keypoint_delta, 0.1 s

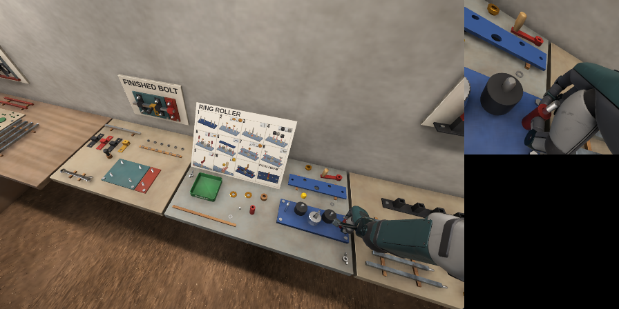R 412 733 298, -8 99 7, 58 -1 81, 7, tips 17 31 106, 18 61 108, 7 45 63. Base. Head 66 49. Camera 773, 0 76 66, 100 0 0

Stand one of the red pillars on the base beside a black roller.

R500500500503499504498499497t499500500i500499500m500500500 B500500500 E499500
